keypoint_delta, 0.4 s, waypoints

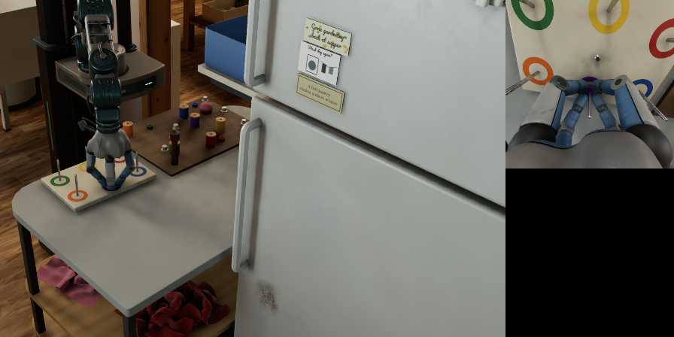R -318 954 1394, 0 100 0, 98 1 19, 16, tips 0 -17 158, 18 0 157, 0 18 158, -18 0 157. Camera 988, 4 54 84, 100 -7 0

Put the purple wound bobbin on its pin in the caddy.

R500498500496499499505499501t500497500i503500500m500503500r497500500
